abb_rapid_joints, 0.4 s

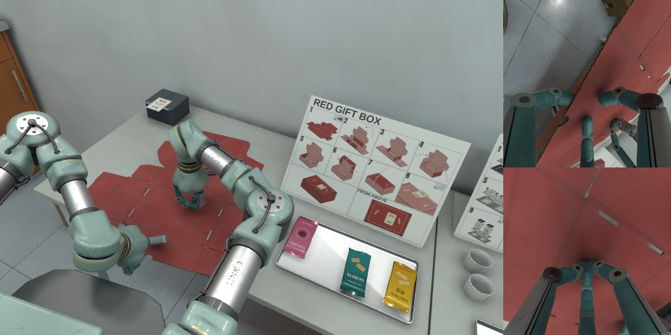R joints 90 13 -86 77 -129 114 27, 555 -36 17, 1 1 -100, -100 1 -1, 0, tips 0 -6 146, 5 2 146, -5 2 146. L joints 100 8 -110 138 -163 120 151, 399 31 0, 59 5 -81, 40 85 34, 36, tips 0 26 132, 23 -13 132, -22 -13 132. Torso joints 190. Base. Camera -19 -334 746, 72 17 -67, 28 -96 6
T_ROB_R: MoveAbsJ [90.0,13.4,-86.3,77.2,-128.7,114.0,26.6], vmax, fine, tool0;
T_ROB_R: g_MoveTo 0.0;
T_ROB_R: Set_thumb [0.0,-6.1,145.6];
T_ROB_R: Set_index [5.0,2.2,145.9];
T_ROB_R: Set_middle [-4.7,2.4,145.9];
T_ROB_L: MoveAbsJ [99.7,8.2,-109.5,138.1,-163.1,119.7,151.2], vmax, fine, tool0;
T_ROB_L: g_MoveTo 35.9;
T_ROB_L: Set_thumb [0.0,26.3,132.4];
T_ROB_L: Set_index [22.5,-12.6,132.3];
T_ROB_L: Set_middle [-22.5,-12.6,132.3];
Set_torso [189.6];
Set_base [0.0,0.0,0.0];

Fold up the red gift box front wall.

T_ROB_R: MoveAbsJ [88.5,13.2,-86.8,76.6,-129.3,113.0,26.8], vmax, fine, tool0;
T_ROB_R: g_MoveTo 48.3;
T_ROB_R: Set_thumb [0.0,23.8,123.7];
T_ROB_R: Set_index [-31.9,-18.9,108.0];
T_ROB_R: Set_middle [32.1,-18.6,108.0];
T_ROB_L: MoveAbsJ [102.5,10.2,-105.3,137.1,-158.4,119.0,147.6], vmax, fine, tool0;
T_ROB_L: g_MoveTo 36.1;
T_ROB_L: Set_thumb [0.0,25.9,132.3];
T_ROB_L: Set_index [22.6,-13.2,132.4];
T_ROB_L: Set_middle [-22.6,-13.2,132.4];
Set_base [0.1,0.1,0.0];
